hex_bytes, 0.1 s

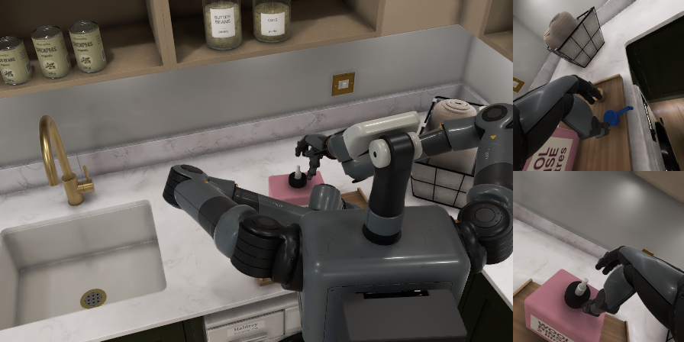R 113 965 1215, -27 95 15, -21 -21 95, 71, tips 17 3 124, 27 90 125, 6 90 125, -13 40 67. L 231 1103 1056, -1 100 1, -75 0 -66, 53, tips 17 -19 123, 27 -88 125, 6 -88 124, -13 -40 66. Camera 2108, -2 63 78, 100 3 0

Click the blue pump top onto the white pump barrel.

7467D77B883D8B763143A80080080080080080080080080080080080080D7F78538008008005CC8087ED800800800800800800800800800800
